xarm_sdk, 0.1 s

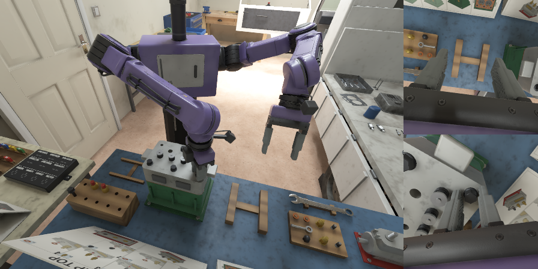R 565 17 230, 0 0 -100, 96 29 0, 26. L 608 234 339, 42 -19 -89, -41 -91 0, 68. Base. Camera 928 -45 701, -75 14 -65, 15 99 3
right.set_servo_cartesian([565.3, 17.3, 230.0, 179.9, 0.3, 106.7])
right.set_gripper_position(236)
left.set_servo_cartesian([608.1, 233.8, 339.3, -179.8, -27.1, -24.5])
left.set_gripper_position(614)
base.move(0.0, 0.0, 0.0)

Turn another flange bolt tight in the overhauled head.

right.set_servo_cartesian([565.5, 17.5, 230.1, 180.0, 0.3, 137.9])
left.set_servo_cartesian([607.7, 233.8, 339.1, -179.8, -27.1, -24.5])
